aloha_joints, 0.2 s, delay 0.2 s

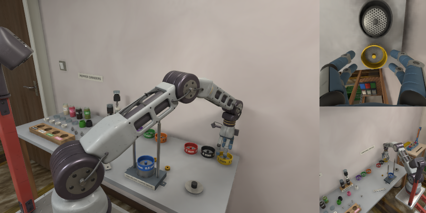R joints 25 57 60 0 64 -20, 932 -307 71, -1 1 -100, 100 -9 -1, 82, tips 19 -49 147, 18 49 147, -18 49 147, -18 -49 147. Torso joints 430. Base. Camera 6 -414 599, 83 46 -32, 49 -87 3
[0.438, 0.993, 1.049, 0.008, 1.113, -0.356, 0.65, 0.019, -0.049, 0.147, 0.018, 0.049, 0.147, -0.018, 0.049, 0.147, -0.018, -0.049, 0.147, 0.430, 0.000, 0.000, 0.000]

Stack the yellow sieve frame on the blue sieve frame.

[0.443, 1.017, 1.019, 0.006, 1.112, -0.367, 0.65, 0.019, -0.049, 0.147, 0.018, 0.049, 0.147, -0.018, 0.050, 0.147, -0.018, -0.050, 0.147, 0.430, 0.000, 0.000, 0.000]
